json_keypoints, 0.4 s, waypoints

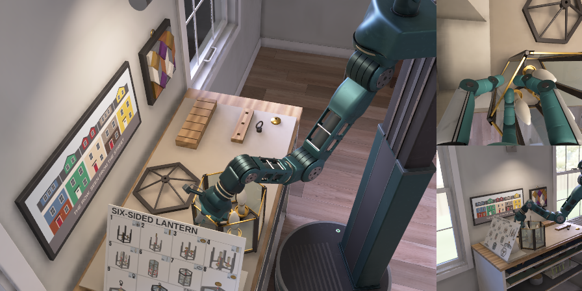R 573 184 1014, 25 -23 -94, -77 -64 -5, 18, tips 0 -19 152, 15 8 152, -14 8 151. Base. Camera 580 963 2116, -4 -70 -71, -100 9 -3
{"arm": {"points": [543.6, 211.4, 1126.6, 588.1, 196.5, 1014.5, 558.5, 172.1, 1012.6], "thumb": [0.0, -19.1, 152.2], "index": [14.5, 8.4, 151.8], "middle": [-14.4, 8.3, 151.5]}, "base": [0.0, 0.0, 0.000]}

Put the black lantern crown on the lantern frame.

{"arm": {"points": [544.5, 211.3, 1149.4, 589.6, 197.1, 1037.3, 558.5, 171.4, 1035.4], "thumb": [0.0, -18.9, 151.9], "index": [16.2, 9.3, 152.5], "middle": [-15.6, 8.7, 152.1]}, "base": [-0.3, 0.0, 0.000]}
